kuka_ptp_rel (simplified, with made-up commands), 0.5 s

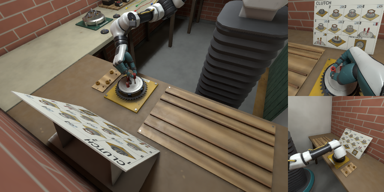R joints 15 48 84 86 -60 2, 514 -392 108, 6 64 -77, 100 -1 7, 2, tips 15 35 124, 16 60 125, 7 44 68, -10 42 60, -22 40 54. Torso joints 424. Base. Camera 917 -60 558, -53 -37 -76, -51 86 -6

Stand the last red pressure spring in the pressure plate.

PTP_REL {A1 -0.23, A2 -0.40, A3 -1.28, A4 1.18, A5 0.51, A6 -1.70}
GRIP(0.0)
